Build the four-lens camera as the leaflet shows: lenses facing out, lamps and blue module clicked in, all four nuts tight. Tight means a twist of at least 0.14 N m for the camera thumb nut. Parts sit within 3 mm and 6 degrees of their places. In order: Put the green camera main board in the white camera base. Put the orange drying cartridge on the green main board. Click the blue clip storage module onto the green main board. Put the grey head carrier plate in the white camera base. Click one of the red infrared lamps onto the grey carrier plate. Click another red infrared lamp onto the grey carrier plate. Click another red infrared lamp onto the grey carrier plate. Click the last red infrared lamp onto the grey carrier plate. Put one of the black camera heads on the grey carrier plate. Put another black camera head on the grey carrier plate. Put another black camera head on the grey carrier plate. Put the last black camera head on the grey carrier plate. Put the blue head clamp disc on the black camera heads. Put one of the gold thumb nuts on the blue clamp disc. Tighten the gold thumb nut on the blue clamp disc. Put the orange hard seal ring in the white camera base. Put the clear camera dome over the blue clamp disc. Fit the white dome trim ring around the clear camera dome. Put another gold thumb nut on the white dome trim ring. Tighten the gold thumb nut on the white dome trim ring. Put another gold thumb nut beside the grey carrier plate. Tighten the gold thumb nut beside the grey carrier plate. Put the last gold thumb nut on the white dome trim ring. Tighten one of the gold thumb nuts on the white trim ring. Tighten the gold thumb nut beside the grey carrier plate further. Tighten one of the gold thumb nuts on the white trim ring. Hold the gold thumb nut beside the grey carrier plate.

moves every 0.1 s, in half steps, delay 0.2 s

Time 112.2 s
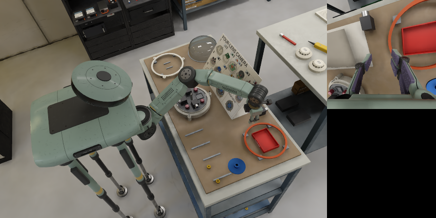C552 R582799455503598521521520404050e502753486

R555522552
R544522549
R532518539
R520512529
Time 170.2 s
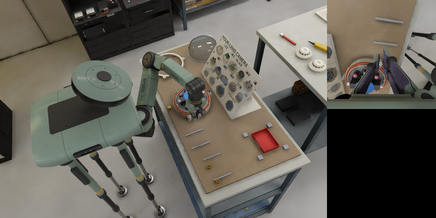C552 R505787449497600501410498455009e455747519

R562472418497510497491e592492438
R556476425499510498500e580494436
R546480439499508496500e571510446
R534486456499506498500e551512461
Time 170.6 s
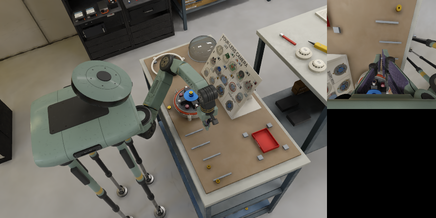C552 R520780429498600500407499463000e482745503

R520492475
R509496490
hold
hold
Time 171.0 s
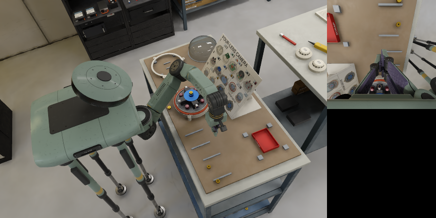C552 R526777421499600500406499466000e489746497

hold
hold
B500502500
B500506500
